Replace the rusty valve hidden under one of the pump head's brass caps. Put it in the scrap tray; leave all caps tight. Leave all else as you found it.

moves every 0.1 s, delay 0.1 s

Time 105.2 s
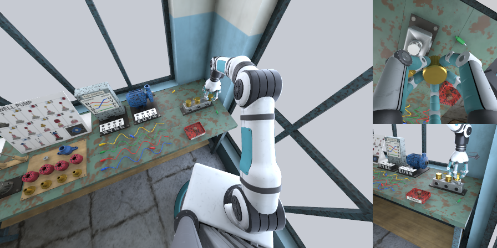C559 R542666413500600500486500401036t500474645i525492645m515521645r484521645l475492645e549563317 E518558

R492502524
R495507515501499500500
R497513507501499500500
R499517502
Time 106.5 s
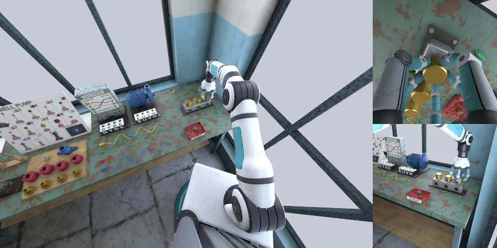C559 R539678423500600500489500401036t500474645i525492645m515521645r485521645l475492645e547580327 E518558

R501498499501541500500r523467471l537510473
R501498499501549500500
R501498499500552501500
R501498499500553501500
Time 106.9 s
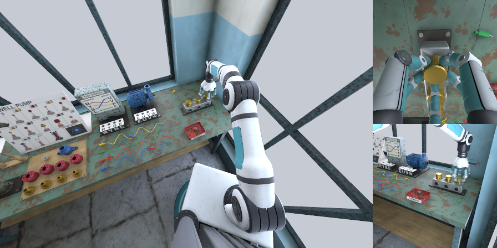C559 R539678423500600500438501422036t500474645i525492645m516521645r485521645l475493645e547580327 E518558

R501498499500554500500
R501498499500554500500
R501498499500553500500
R501498499500553500500
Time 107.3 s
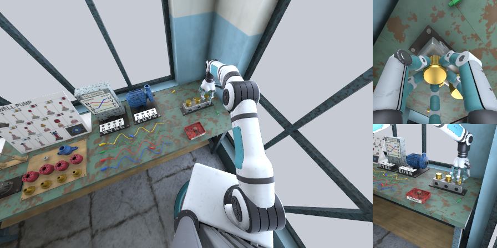C559 R539678423500600500401500489036t500474645i525492645m516521645r485521645l475492645e547580327 E518558

R501498498500554500500
R501498498501554500500
R501498499501553500500
R500498499500553500500
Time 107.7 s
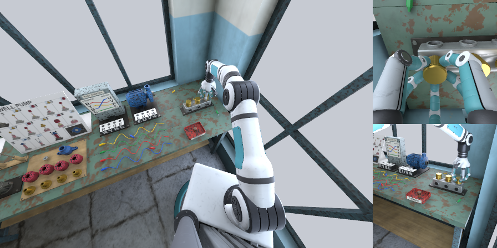C559 R539678423500600500422500563036t500474645i525492645m515521645r485521645l475492645e547580327 E518558

R500498499500554500500
R501498499500554500500
R501498499501553500500
R501498499501553500500
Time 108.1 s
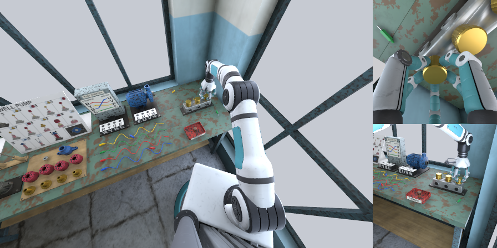C559 R539678423500600500490500599036t500474645i525492645m516521645r485521645l475492645e547581327 E518558

R500498499500554500500
R500498499500554500500
R500498499500553500500
R501498499501553500500
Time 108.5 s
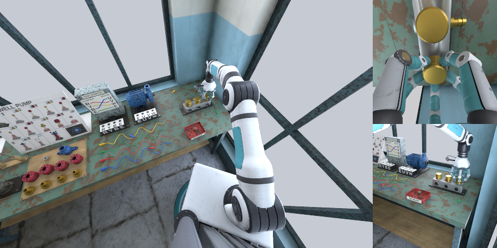C559 R539678423500600500564500577036t500474645i525492645m515521645r485521645l475492645e547581327 E518558

R501498499501554500500
R501498499500554500500
R500498499500553500500
R500498499500553500500
